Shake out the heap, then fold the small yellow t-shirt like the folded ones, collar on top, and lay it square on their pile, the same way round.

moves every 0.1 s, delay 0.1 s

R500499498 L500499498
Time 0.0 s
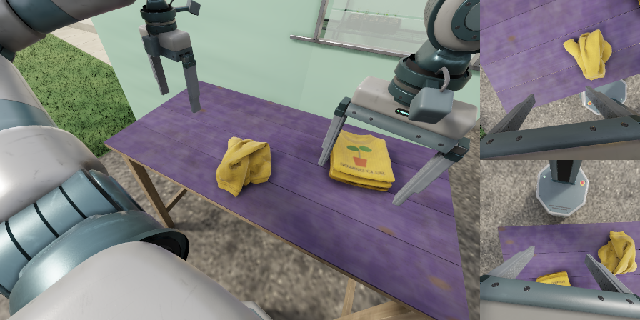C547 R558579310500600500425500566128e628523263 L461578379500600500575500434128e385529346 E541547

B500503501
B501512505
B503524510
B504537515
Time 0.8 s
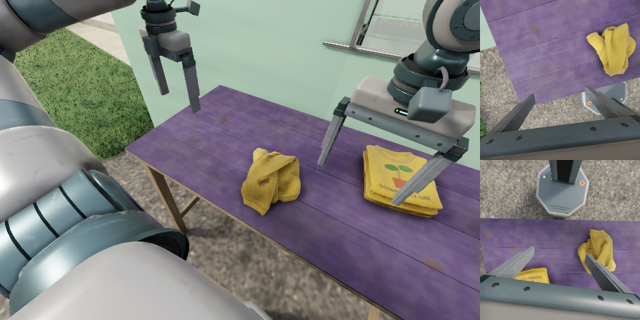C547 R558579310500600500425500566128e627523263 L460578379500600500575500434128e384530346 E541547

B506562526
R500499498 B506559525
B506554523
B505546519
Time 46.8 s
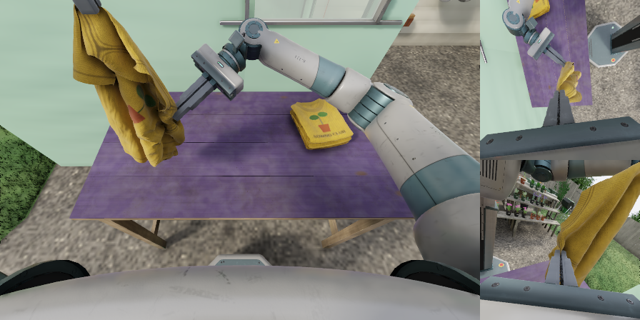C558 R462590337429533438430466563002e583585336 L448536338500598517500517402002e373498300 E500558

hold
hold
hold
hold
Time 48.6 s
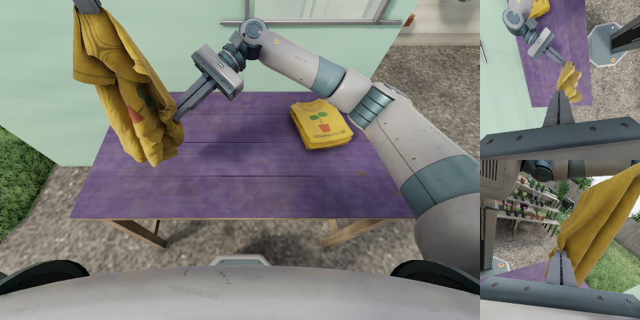C558 R463590336429533438430466563002e583585336 L448536338500598517500517402002e373498300 E500558

R517492499502505495500 L500500499
R521491499502506493500 L500500499
R523490500503507492500 L500501499
R524489500503507491500 L499502499500501499500
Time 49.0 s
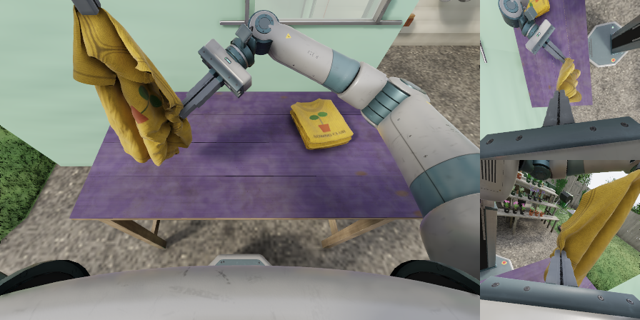C558 R469588337427540444432470567002e591580336 L447536338500598517500517402002e372498300 E500558

R525488500502508491500 L499504500
R526487500502508490500 L499506500500501498500
R527486500503509490500e530467496 L499507500500500497500
R528485500503509489500 L500508499500500496500
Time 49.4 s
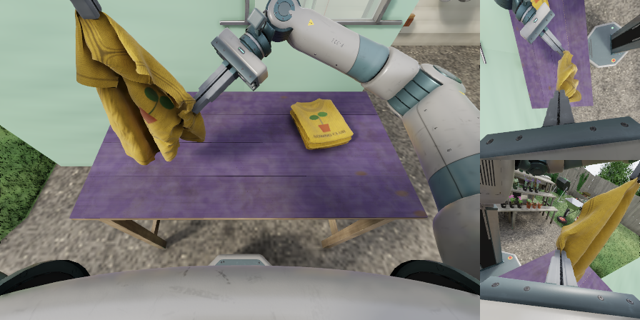C558 R477584337427550453436475573002e601571335 L447539339503598517499517401002e370501300 E500558

R528484501504510488500 L501510499499500496500
R528483500503510488500 L502511499499501495500
R528481501504511487500 L503513500499501495500
R528481501504511487500 L504514500499501493500
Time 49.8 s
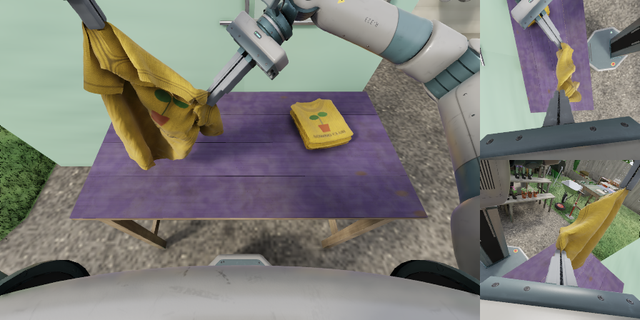C558 R485579338430560463441480578002e609561333 L447542339507598516499516401002e368504300 E500558

R527480500504512486500 L504515500498501493500
R527479500504512486500 L504515499498502491500
R525478500504512486500 L505516499498502491500
R524478501504512486500 L506517499498502490500
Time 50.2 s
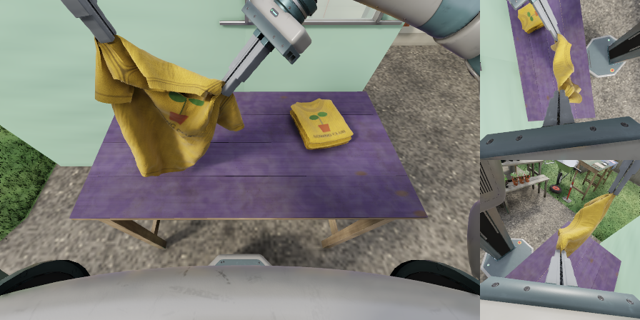C558 R496572338437574477451485586002e617543329 L448548339518598513499514401002e363511299 E500558

R523478500504512486500 L508519500498502489500
R522477501505513486500 L509519500497502488500
R521476500505512486500 L511519500497502487500e486524494
R519476500504512486500 L513519500497503486500e488523494
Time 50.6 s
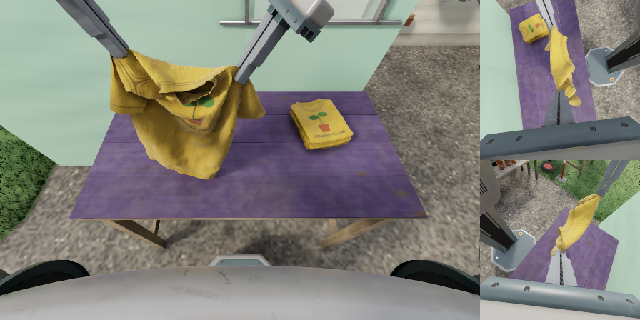C558 R502565339446584488461488591002e618532327 L451554340529595510498511401002e360517298 E500558

R518476500504512486500 L514519500497503485500
R516476500504512486500e490457491 L516518500497503485500
R514476501504512486500 L517517499497502484500
R512476500504512487500 L518516499497503484500
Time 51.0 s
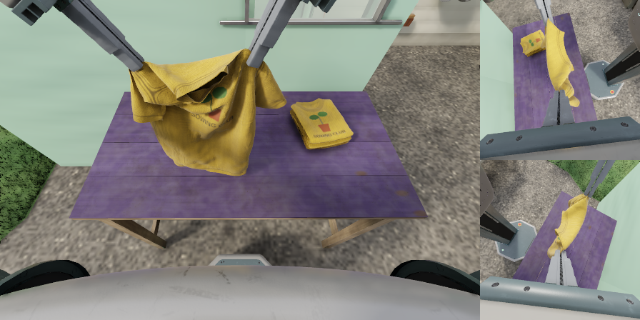C558 R509556339462593500474489596002e615514323 L456562340548588504496507400002e355527296 E500558

R511476500504511488500 L519515499497503484500
R510477499504511488500 L520513500496503484500
R510478500504510488500 L521511500496502484500
R509479500504510489500 L521510500496503484500
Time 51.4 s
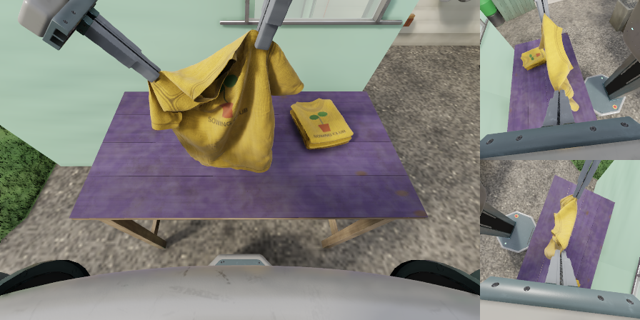C558 R512548340477597509485488598002e610502320 L463567340564577498493503400002e353536295 E500558

R507479499504509489500 L520509499497503485500
R506480499503509490500 L519507499497503485500
R504481499503508491500 L519506499497502486500
R504482499503508492500 L518504499497502487500
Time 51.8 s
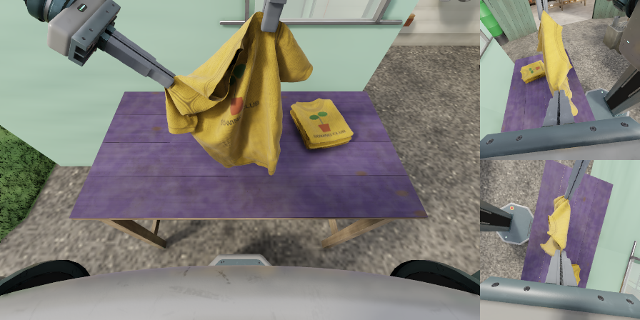C558 R514541340490598514494485599002e603493318 L469570340576565493490501400002e352544295 E500558

R503484499503507492500 L518503499497502488500e502514504
R504485499502506493500e484482494 L517502499498502489500
R503489499502505495500 L513502499498502491500
hold
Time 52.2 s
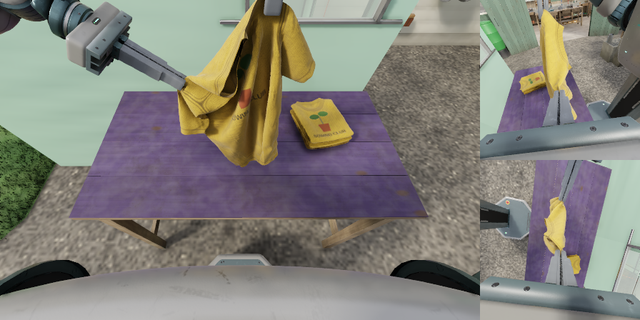C558 R515536340499599517500483599002e598486316 L475571340584554489488499401002e353548296 E500558

hold
hold
hold
hold
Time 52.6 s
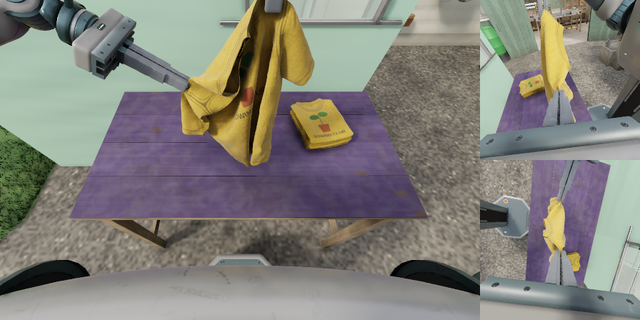C558 R515536340500598518501482598002e597485315 L475571340585552488487499401002e352549296 E500558

hold
L502498498
hold
hold
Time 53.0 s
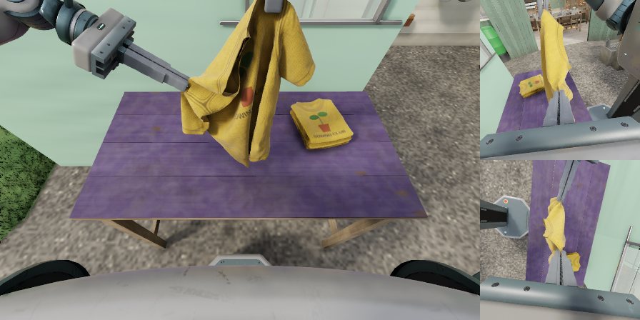C558 R515536340500598518501482598002e597485315 L475571340585552488487499401002e353549296 E500558

hold
hold
L501499499500500500540
L501499499500500500540
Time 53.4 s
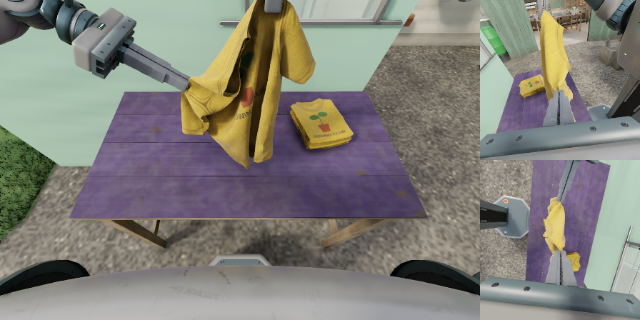C558 R515536340500598518501482598002e597485315 L475571340585552488487499401002e353549296 E500558

L501499499500500500535
hold
hold
hold
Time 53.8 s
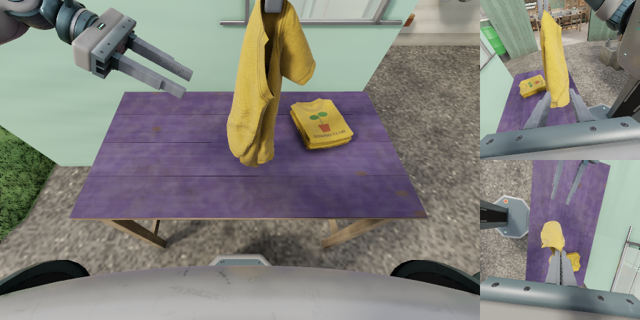C558 R515536340500598518501482598002e597485315 L475571340585552488487498401046e353549296 E500558

L500499498
L496496499500500498500
L490493500499501496500
L484491501499501493500
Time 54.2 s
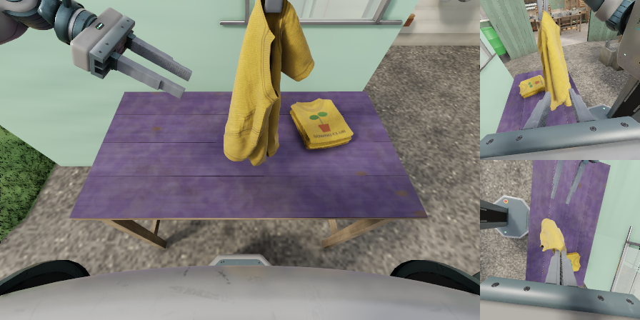C558 R515536340500598518501482598002e597485315 L474570340586550488487498401046e352549295 E500558

L480493502498502491500
L478499502498502489500
L477505502497502488500
L477513503497502488500
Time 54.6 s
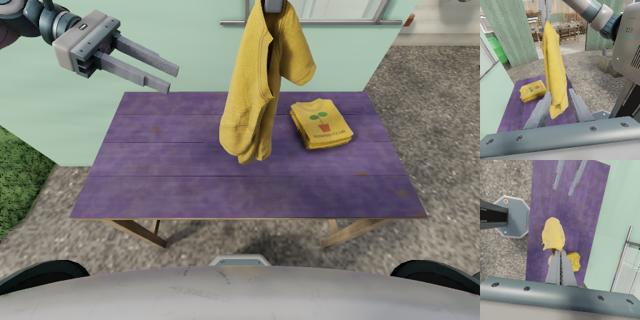C558 R515536340500598518501482598002e597485315 L466569342591539485485498401046e349555290 E500558

L479520503497502488500
L481526503497502489500
L484528502498502490500
L488528502498502492500
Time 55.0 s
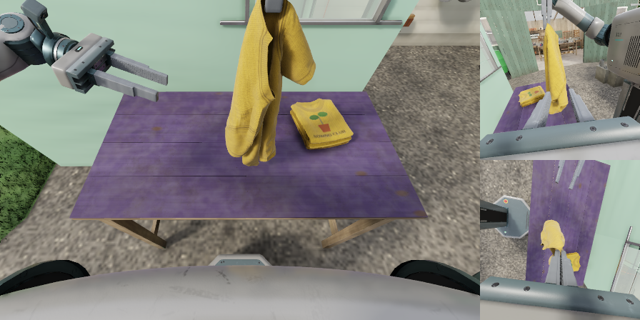C558 R515536340500598518501482598002e598485315 L459578343595526481482496402046e347563285 E500558

L491523501499501494500e503521499
L496515500499501496500e503517500
hold
L501501499
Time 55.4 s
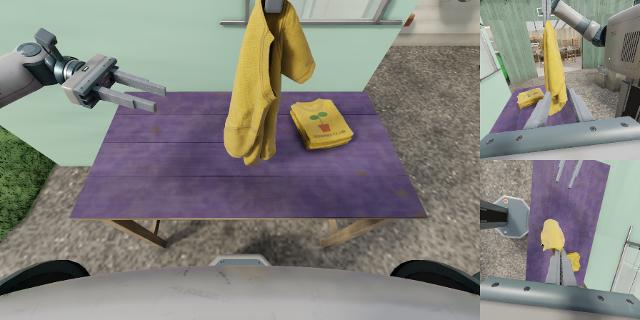C558 R515536340500598518501482598002e598485315 L457584344596520480480496402046e348568284 E500558

hold
hold
hold
hold
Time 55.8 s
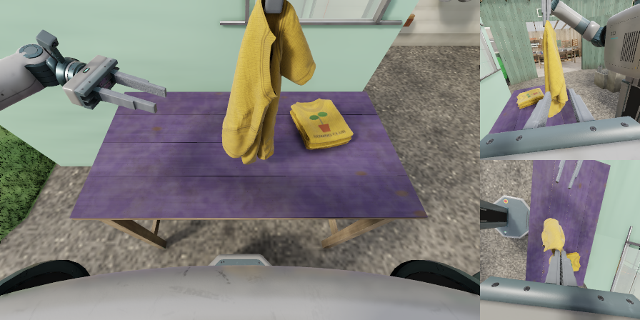C558 R515536340500598518501482598002e598485315 L456584344596520480480496402046e348569285 E500558

hold
hold
hold
hold
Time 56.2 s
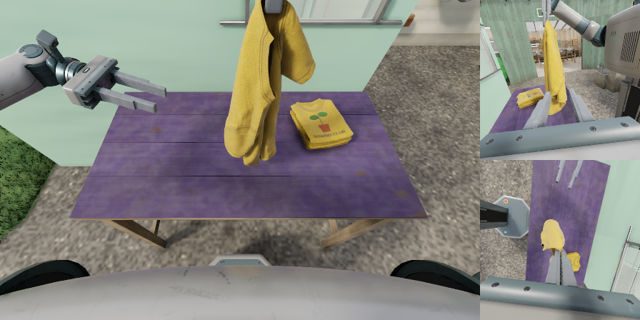C558 R515536340500598518501482598002e598485315 L457584344596520480480496402046e348569285 E500558

hold
hold
hold
hold
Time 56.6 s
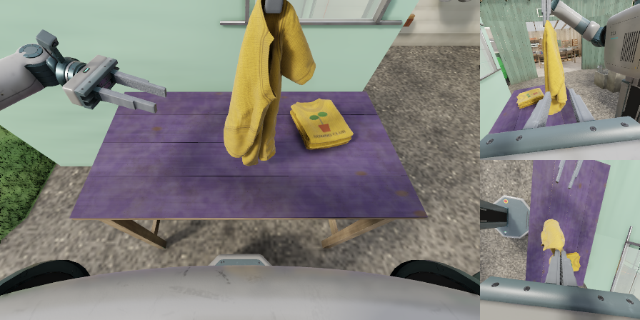C558 R515536340500598518501482598002e598485315 L457584344596520480480496402046e348568285 E500558

hold
hold
hold
hold
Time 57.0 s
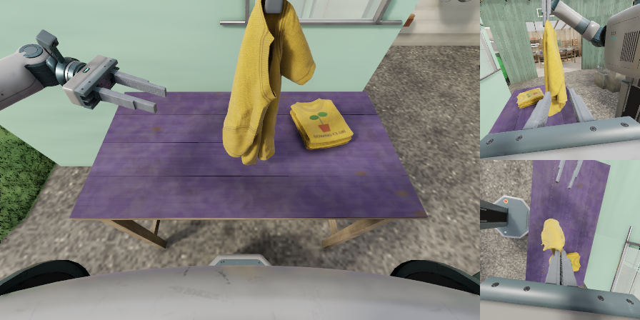C558 R515536340500598518501482598002e597485315 L457584344596520480480496402046e348568285 E500558

hold
hold
hold
hold
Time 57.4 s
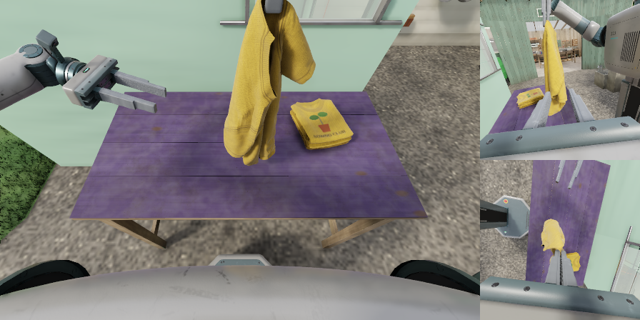C558 R515536340500598518501482598002e598485315 L457584344596520480480496402046e348568285 E500558

hold
R501499500499504501500 L502499499500499500500
R501499501499508501500 L503499500500498501500
R500499502499512502500 L504499500500496501500
R500499502499513502500 L504499500501496500500
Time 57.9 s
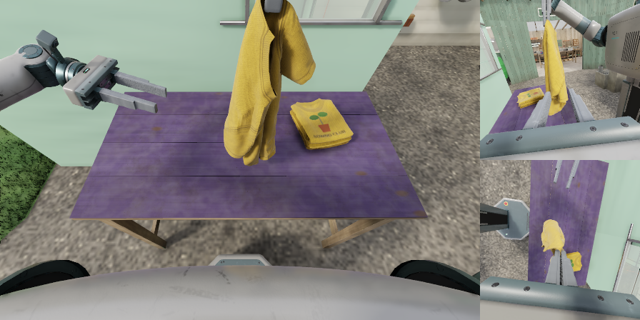C558 R515536341501599517508483598002e597485315 L457584344596520482482496402046e347568284 E500558

R500499502499515503500 L505500500501495500500e499506495
R501499502499515503500 L505500500501495500500e499509494
R501499503499516503500 L506500501500494500500e499506495
R501500504499517503500 L505500501500494500500
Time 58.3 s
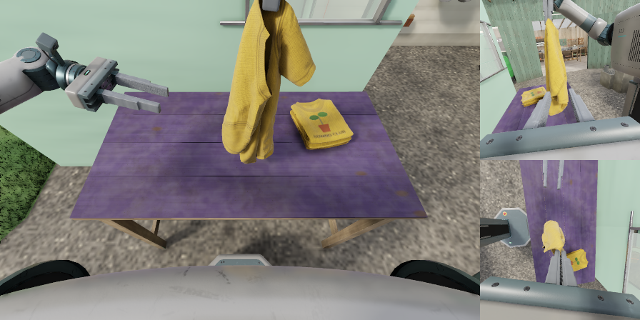C558 R515536342500599515526485596002e597484315 L458585344597520488488497401046e347570282 E500558

R500500504499518503500 L506500501500493500500
R500499504499518503500 L506500502500493500500
R500499503499519503500 L507500501501492500500
R500499504499520502500 L507500502501492500500
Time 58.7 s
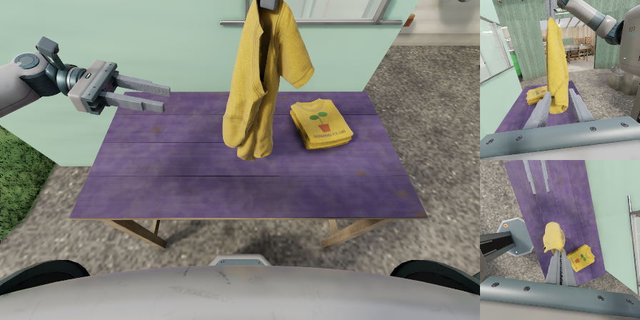C558 R514536344500599513546488588002e596483314 L460585345598520496496497400046e345569279 E500558

R500499504499521502500 L507500501501492500500
R500499504499521503500 L507500502500492500500
R500499504499521503500 L508501502500491500500
R500499505499522503500e495495497 L508500502500491500500
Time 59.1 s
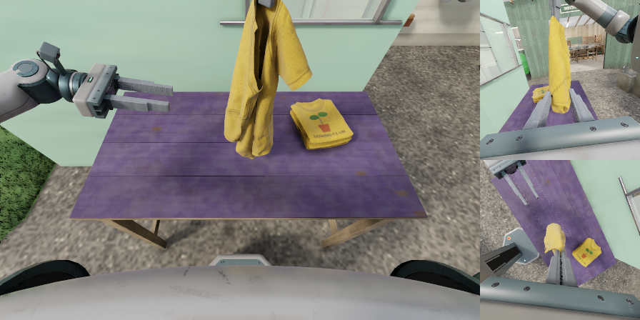C558 R514536346500599512567491574002e595482314 L462585346598520505506497400046e344569276 E500558

R500499505498522503500e494494497 L508501502501491501500
R500499504498523503500 L507500502501491501500
R500499504499523502500 L508500502501490500500
R500500505499523502500 L508500502500490500500
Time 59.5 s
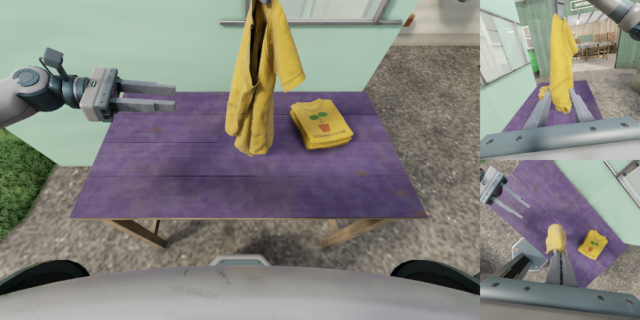C558 R513536348500600509585495553002e593480312 L465586347596521516517498402046e343568273 E500558

R500500505499523502500 L508501502500490500500
R500499505498523502500 L507500502500491500500
R500499505498523502500 L507501502501491500500
R500499505499523502500 L507500502501491500500
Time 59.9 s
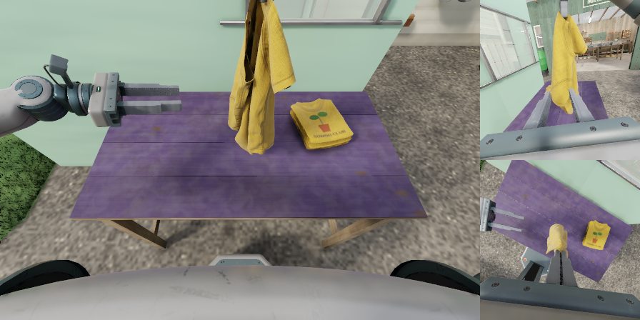C558 R513537350500600507596498528002e591478312 L467586349594520527528498404046e342566272 E500558

R500499505499522502500 L508501501501490501500
R500499504499522502500 L508500501501491501500
R500499504498522501500 L508500502500491501500
R500499504499521501500 L507500502500492500500
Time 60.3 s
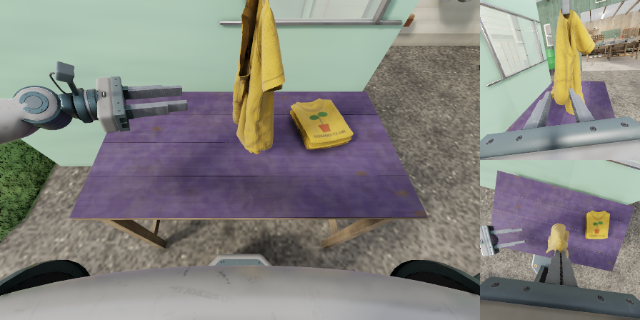C558 R512536352500600505600500502002e589477311 L469587350590521538539499408046e342563273 E500558

R500499504499519501500 L507499501500493500500
R500499504499516501500 L506499500501494500500
R501499503499515501500e493496499 L505499499501494500500e505462516
R501499502499516501500 L505500500500494500500
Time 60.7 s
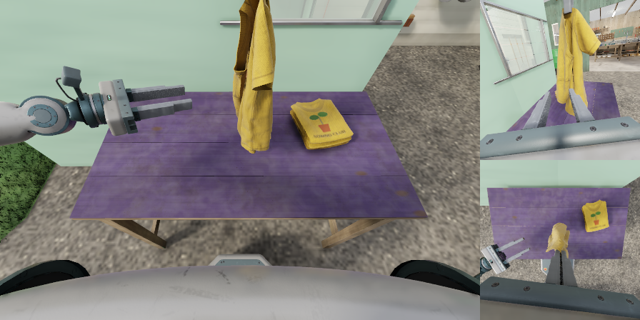C558 R512537354500600503598500481002e587476311 L471587350587520545546499411046e343552277 E500558

R501499503499517501500 L504501500500493501500
R500499503499518501500 L504501501500493501500
R500499504499518500500 L504501501500493501500
R500500503499517500500 L504501501500493501500
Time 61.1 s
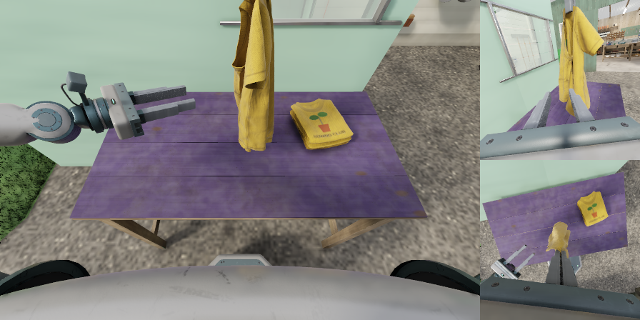C558 R512537355500600502592501461002e585474310 L472587351583520552553499415046e345542282 E500558

R500499503499516500500 L504501501500494501500
R500499502499515500500 L504500500500495500500
R501499502499515500500 L504500500501495500500
R501499502499514500500 L504500499501496500500
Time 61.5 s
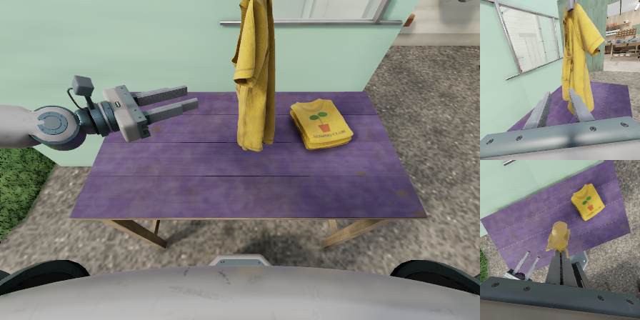C558 R511537357500600500583500445002e583473309 L473588351579520557559500419046e348539286 E500558

R501499502500512501500 L503500500500496501500e505501508
R501499501500508501500 Le502502504
R501499500500504500500 L502499499500499500500
hold
